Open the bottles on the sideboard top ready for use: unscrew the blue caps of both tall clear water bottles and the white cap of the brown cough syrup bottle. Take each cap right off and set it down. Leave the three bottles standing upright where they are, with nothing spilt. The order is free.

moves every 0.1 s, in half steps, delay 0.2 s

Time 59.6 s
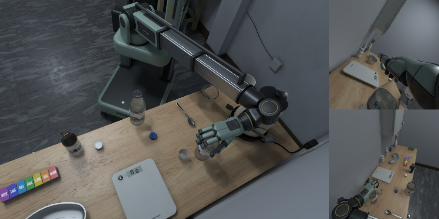C559 R559673317456588482416452474000t564596580i523581605m505584611r487579606e589647357

R496526495498492501500
R496526495498494501500
hold
hold
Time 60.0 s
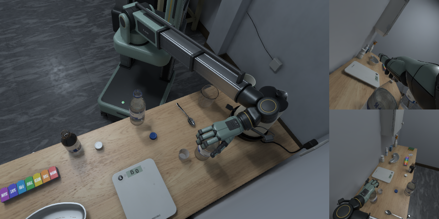C559 R559673317456588480417452470000t564596580i523581605m505584611r487579606e588647358

hold
R495532497
R495536497497498503500
R496538495497492503500
R498538494497484503500
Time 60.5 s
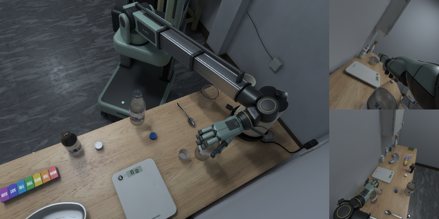C559 R559673317457588480417453469000t564596580i523581605m505584611r487579606e588647358

R499538493497470503500
R502538490497456503500
R505536491497448503500
R505536491495444504500
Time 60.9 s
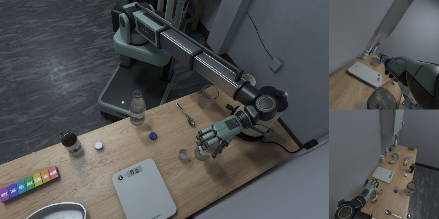C559 R560673317459588477420453464000t564596580i523581605m505584611r487579606e587647361

R507536492494442502500
R507536492494442502500
R508536494496442501500
R508536494496440501500
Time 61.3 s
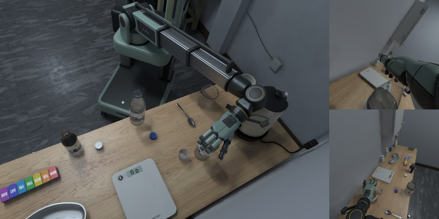C559 R562673316467588466434453441000t564596580i523581605m505584611r487579606e580648370

R510532497494426499500
R514528499496408498500
R517524505496396498500
R516522507495390497500
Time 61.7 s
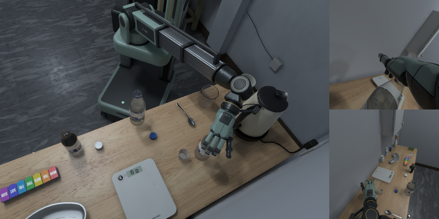C559 R564673315481588458459453422000t564596580i523581605m505584611r487579606e568648379

R513522510495392497500
R510522510493396495500
R509522511493398495500
R507522512495398494500
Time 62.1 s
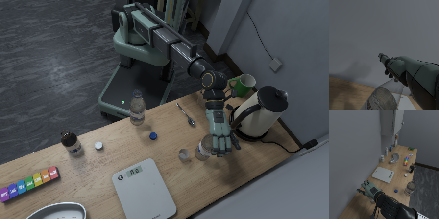C559 R568673317506589455505455411000t564596580i523581605m505584611r487579606e546647384

R504522515497394493500
R503522516497390493500
R499522518497388493500
R497522518498388491500
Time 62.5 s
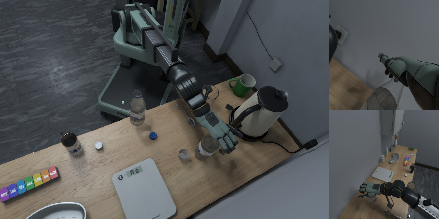C559 R570673320530589466554455429000t564596580i523581605m505584611r487579606e527647374

R496514514499412493500
R492502506501448494500
R497492503502484496500
R497482500502504496500
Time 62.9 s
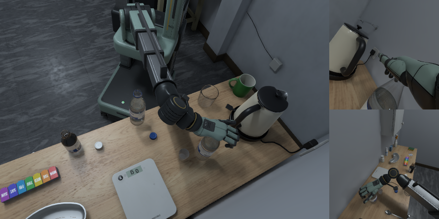C559 R571673324545589493587454481000t564596580i523581605m505584611r487579606e518647353

R497482500502508496500
R497486500500506497500
hold
hold
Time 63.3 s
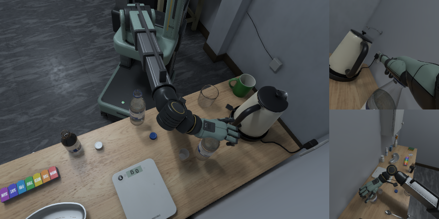C559 R571671325547588496587453486000t564596580i523581605m505584611r487579606e517645351

R497498500
R497498500500502500500
R499498496500526500500
R502498490500562500500
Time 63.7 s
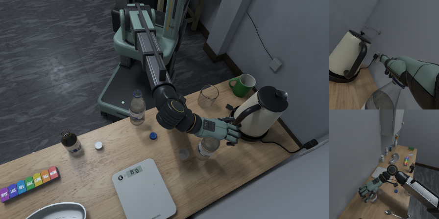C559 R571670325547588496587453484000t564596580i523581605m505584611r487579606e517645351

R503498485500594500500
R502498483500608500500
R496498483498612501500
R495496484497610500500
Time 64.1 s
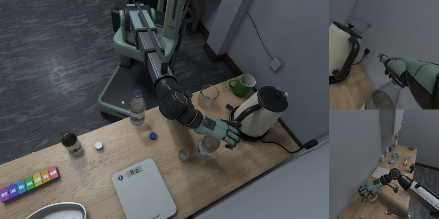C559 R571670323545588487582453466000t564596580i523581605m505584611r487579606e519645362

R492494483496608501500
R490494485496606501500
R489494486494608502500
R486494486494610502500
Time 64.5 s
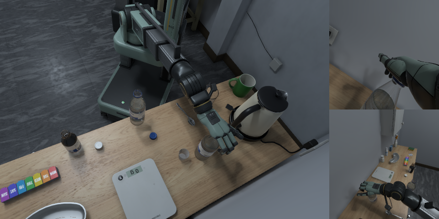C559 R570671319527589464545455423000t564596580i523581605m505584611r487579606e534645380

R483492488494612502500
R481492489497614503500
R481492495497614503500
R480494498498614504500
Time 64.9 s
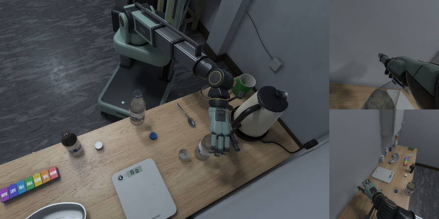C559 R566671316497589454484455412000t564596580i523581605m505584611r487579606e556645384

R481498502500614503500
R481504505500614503500
R484514505500594503500
R490526503501560504500
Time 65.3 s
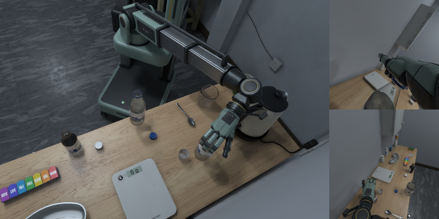C559 R562670316469589465434454441000t564596580i523581605m505584611r487579606e578644372

R493530501501524504500
R494524499503502503500
R500524497501478502500
R507524492501446502500
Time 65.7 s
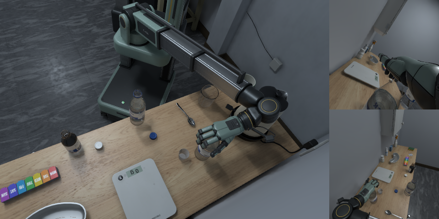C559 R559672317456588480416452473000t564596580i523581605m505584611r487579606e589646358

R511524491498418501500
R514524492498404501500
R516522495496400501500
R517522496496398501500
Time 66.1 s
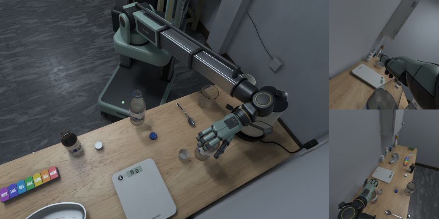C559 R561673316462588472425453453000t564596580i523581605m505584611r487579606e584647366

R517522499494398499500
R517522502496398498500
R517522505497398497500
R515522509497398497500
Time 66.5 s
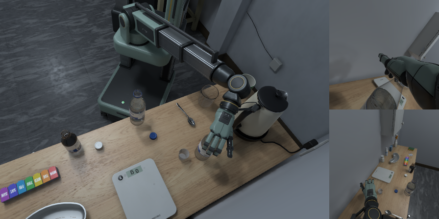C559 R564672315480588458458453422000t564596580i523581605m505584611r487579606e566647381

R513522510495398497500
R509522511493400495500
R507522512495400494500
R506522513495400494500
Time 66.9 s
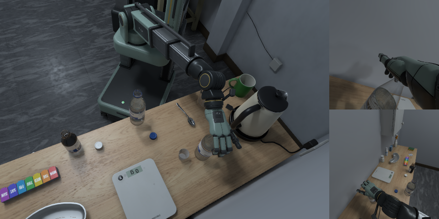C559 R568672317508589456510455411000t564596580i523581605m505584611r487579606e544647384

R506522513497398493500
R504522515497398493500
R500522516498396491500
R498522517498396491500
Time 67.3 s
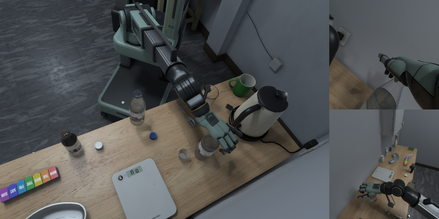C559 R571672320533589469562455435000t564596580i523581605m505584611r487579606e527647373

R494516512499414493500
R493508508501446494500
R495496504502476496500
R496486501
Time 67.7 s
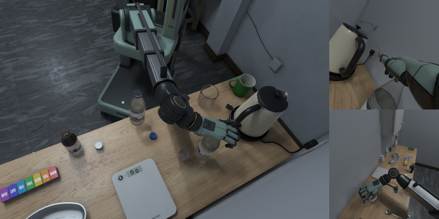C559 R571672324546589492586454480000t564596580i523581605m505584611r487579606e518647353

R497470500
R497450500
R494440499501510504500
R488440494503528513500
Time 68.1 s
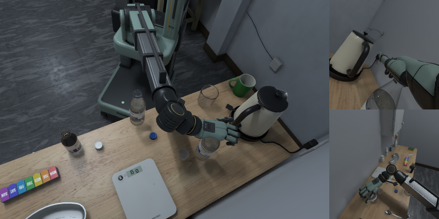C559 R570671325547588497588453489000t564596580i523581605m505584611r487579606e517645349

R482444494504544525500
R479442493508554532500
R481438495509556537500
R483436495513556538500
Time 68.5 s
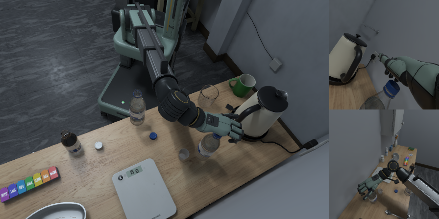C559 R569661324541591494588459477000t564596580i523581605m505584611r487579606e518634353

R486434496516554536500
R492434493520556535500
R494442492518552529500
R498456494516548523500
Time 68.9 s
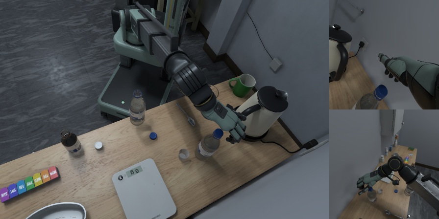C559 R565651323517598491582481446000t564596580i523581605m505584611r487579606e525617361

R499472496511534514500
R499486498506520508500
R499494498
hold
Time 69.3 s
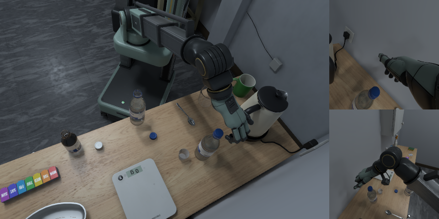C559 R564643322502600499565498424000t564596580i523581605m505584611r487579606e535605362

hold
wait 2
Rt502497502i500501502
Rt511479514i500506511m500503503r500495499
Rt507448532i500519517m501509508r501480491
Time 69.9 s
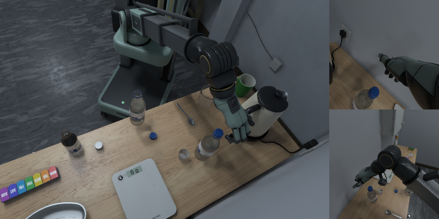C559 R564642322500600500562500422000t564596580i523581605m505584611r487579606e536604362

Rt480420542i500522516m501515512r502467475
Rt445413530m502515509r503469465
Rt448441515i500507502m501509505r502482471
Rt464468500i500501500m501506502
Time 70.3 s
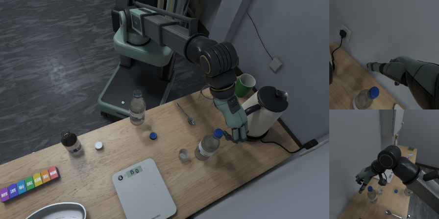C559 R564642322500600500562500422031t572551610i523600623m505593620r488559596e536604362

Rt488487497m500504501r501498494
Rt493494498
hold
R497500500500504500500t498504501i500496501m500495500
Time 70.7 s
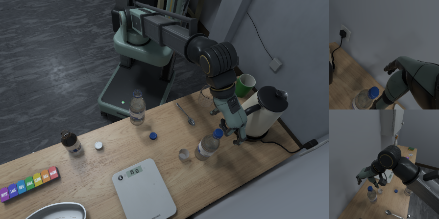C559 R564642322500600500562500422096t519490624i523606624m506605625r490541567e536604362

R497502500500512500500t499508501i500493501m500492500
R497504500500522500500t500511501i500490501m500489500
R497506500500528500500t500511500i500490500m500489500
R497510500500532500500t500510500i500490500m500489500
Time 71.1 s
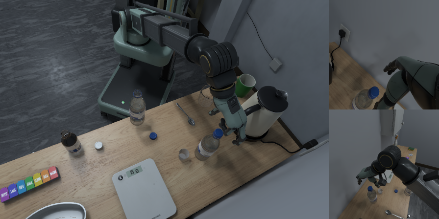C559 R564642322500600500561500420094t515492624i523602625m506601625r490540566e536604362

R497516500500536500500t500510500i500490500m500489500
R499520498500540500500t500511500i500489500m500489500
R499522498500542500500t500506500i500489500m500495500
R497522500500542500500t500504500i500496500m500495500
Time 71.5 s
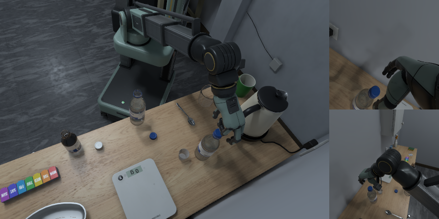C559 R564644322500600500545500411068t515505624i523589626m506588625r490540566e540605365

R498522501500540500500t500503500i500497500m500496500
R498522501498534501500t500503500
R497522500498526501500t500501500m500499500
R497520500500518500500t500506499i500495499m500497499r500500499
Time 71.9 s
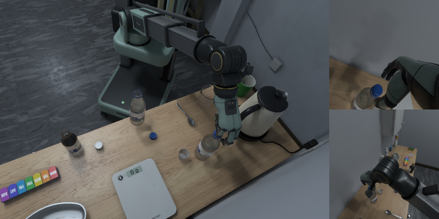C559 R564649322500600501522500402053t515512624i523580626m506580625r490540566e545609368

R497518500500512500500t500502500i500499500m500500501r499500500
R497514500500508500500t500505500i500498500m500497500r500500499
R497512500t500499500i500502500m500501500r500500501
Rm500501500
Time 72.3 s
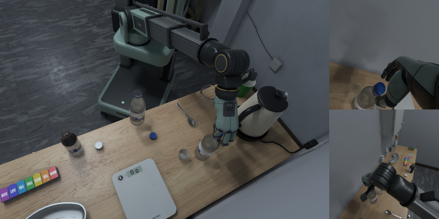C559 R564652322500600500509500400045t515517624i523576625m506577625r490540566e548613369

hold
R497500500
Rr500500499
hold
